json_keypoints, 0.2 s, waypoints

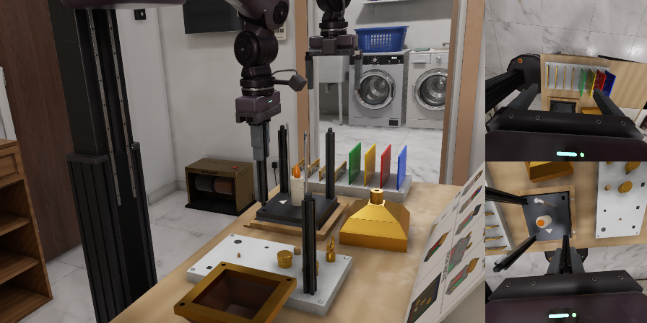R 377 -37 131, 0 0 -100, 0 -100 0, 16. L 433 279 227, 0 0 -100, 100 0 0, 110. Base. Camera 758 -798 376, -47 83 -29, 88 47 -6
{"right": {"points": [377.4, -37.5, 251.2, 377.2, -19.4, 131.2, 377.1, -55.1, 131.1]}, "left": {"points": [432.9, 278.9, 346.6, 497.7, 278.5, 226.5, 367.7, 278.6, 226.7]}, "base": [0.0, 0.0, 0.000]}

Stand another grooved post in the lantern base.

{"right": {"points": [377.5, -38.0, 232.3, 377.6, -27.4, 112.3, 377.5, -47.4, 112.2]}, "left": {"points": [433.1, 278.5, 346.7, 497.9, 278.1, 226.6, 367.9, 278.2, 226.8]}, "base": [-0.4, 0.2, 0.000]}
